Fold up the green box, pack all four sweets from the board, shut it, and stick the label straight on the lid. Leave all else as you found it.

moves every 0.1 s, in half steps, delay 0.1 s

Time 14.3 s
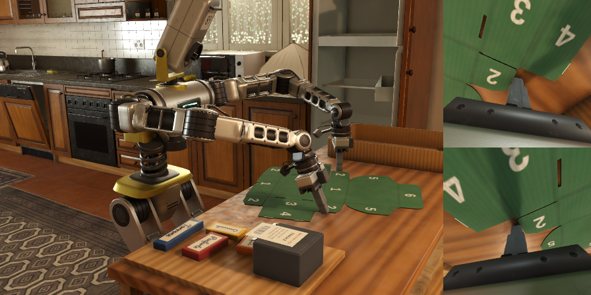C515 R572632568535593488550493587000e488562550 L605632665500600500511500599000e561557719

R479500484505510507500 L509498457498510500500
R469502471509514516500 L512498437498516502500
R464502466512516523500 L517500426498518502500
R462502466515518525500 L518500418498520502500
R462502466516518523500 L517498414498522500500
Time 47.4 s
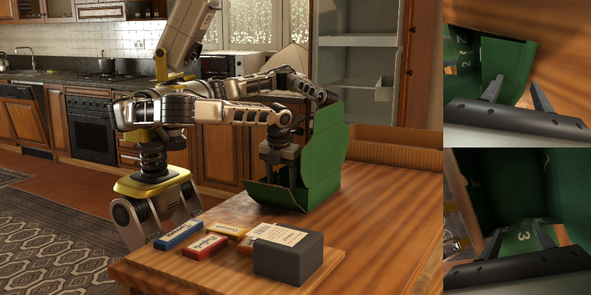C515 R543615582507598519582505442062e475550540 L577614629481590460555544571057e561554717

L499514485513496474500
L502516492511494474500
L504518493512494472500
L505522495510494471500
L507522495506494469500e502482480
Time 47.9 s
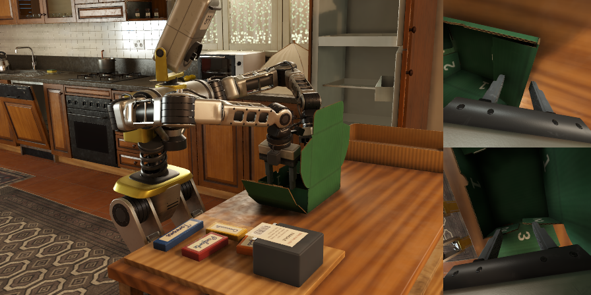C515 R543615582507598519582505442062e475550540 L576617626507595469561521577053e563549713

L508526500502492468500
L510526502500492467489
L511526504498492467500
L513524505496494469500
L513520507496496481500
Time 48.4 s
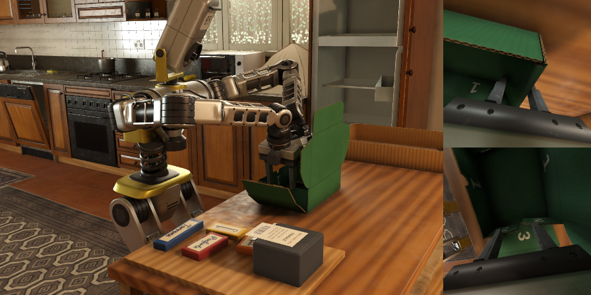C515 R543615582507598519582506442062e475550540 L577623627539587470559502581042e564548709

L513514509499498494488e500518508
L512508511
L511504508502500500470
L511504508
hold
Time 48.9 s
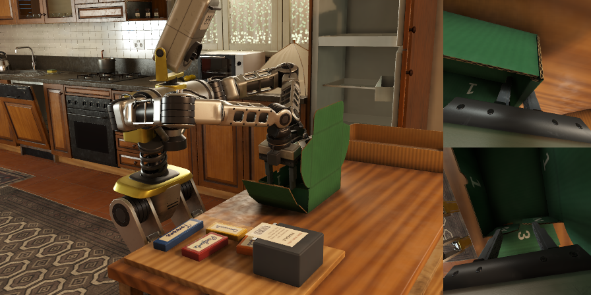C515 R543615582507598519582505442062e475550540 L578625628541586469558502581021e563551711

L509506506
L506508501505500497496
L504516499502502498497
L504526499
L502536498
